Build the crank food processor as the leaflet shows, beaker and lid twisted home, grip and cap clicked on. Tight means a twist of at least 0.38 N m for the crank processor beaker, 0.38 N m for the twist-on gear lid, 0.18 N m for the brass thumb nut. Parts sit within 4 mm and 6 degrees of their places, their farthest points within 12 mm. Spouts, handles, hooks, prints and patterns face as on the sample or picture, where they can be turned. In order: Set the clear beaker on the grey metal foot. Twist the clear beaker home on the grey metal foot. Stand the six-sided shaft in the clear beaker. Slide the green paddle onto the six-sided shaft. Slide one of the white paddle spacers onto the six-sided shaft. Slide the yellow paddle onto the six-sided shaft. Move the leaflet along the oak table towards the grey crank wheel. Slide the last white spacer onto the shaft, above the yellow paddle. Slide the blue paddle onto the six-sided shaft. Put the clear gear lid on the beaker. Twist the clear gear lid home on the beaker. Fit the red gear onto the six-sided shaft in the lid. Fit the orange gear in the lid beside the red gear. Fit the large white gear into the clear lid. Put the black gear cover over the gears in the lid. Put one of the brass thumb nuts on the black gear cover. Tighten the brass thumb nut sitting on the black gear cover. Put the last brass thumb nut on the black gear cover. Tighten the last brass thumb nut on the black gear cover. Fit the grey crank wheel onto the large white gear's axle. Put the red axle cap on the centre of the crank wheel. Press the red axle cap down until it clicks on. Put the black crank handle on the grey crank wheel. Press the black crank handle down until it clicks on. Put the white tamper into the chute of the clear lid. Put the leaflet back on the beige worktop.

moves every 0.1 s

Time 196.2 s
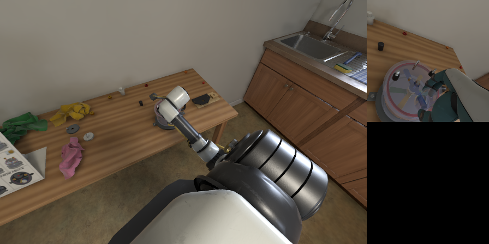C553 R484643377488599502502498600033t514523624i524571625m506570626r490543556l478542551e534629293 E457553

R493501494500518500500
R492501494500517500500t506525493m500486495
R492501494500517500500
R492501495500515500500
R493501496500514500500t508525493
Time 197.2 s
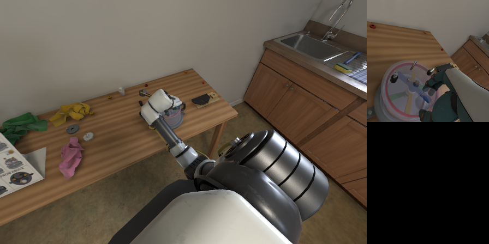C553 R481643374491599507541498591033t512523624i524571625m506572626r490543556l478542551e515630288 E457553

hold
hold
R496500498500502501500
R495500498500504501500t511525493m499484495
hold
Rt512525493i497485496
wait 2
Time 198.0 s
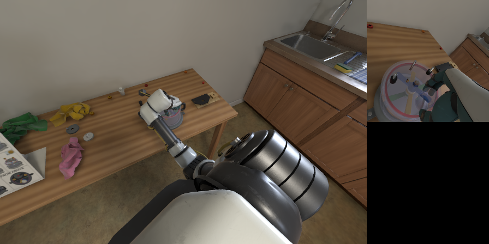C553 R480643374491599507543498590033t512524624i524572625m506572626r490543556l478542551e513630288 E457553

Rt507513498i499492499m500491498
Rt500501500i501500500m500499500
R496499498t500498500i501502500m500502500
R496499498t501496500i500504500m500503500
R497498498t502490500i500508499m500507499r500499502l500499501
R499497499t502491501i499507500r500497503l501498505
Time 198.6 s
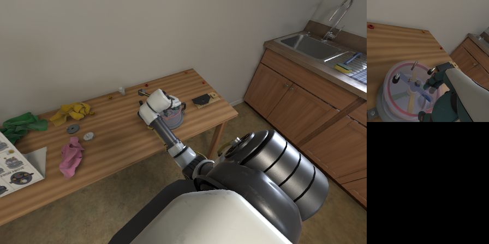C553 R480643374490599507544498590047t512517624i524579625m506580626r490542557l478541552e514630287 E457553

R500491499499501498500t502494501i499503500m501504499r500498506l500499503
R500484499497501496500t502498500m501500499r500499504l501498503
R498476500496500495500i500499500m500499500l501498503
R498471500496500495500r500500502
R498471500497500495500t501500500m500499500l500500502
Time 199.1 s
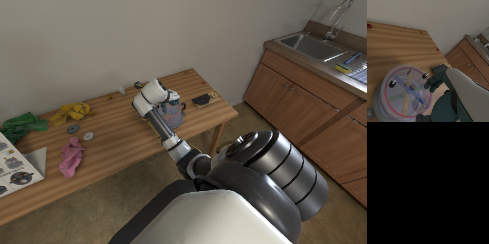C553 R480633374497600502545500590052t514513624i524580626m506581625r490540563l479538557e508627293 E457553

R499476499497500496500r500500502
R500485499498500497500r500500502l500500501
Rr500500502l500500502
Rr500500502
hold
hold
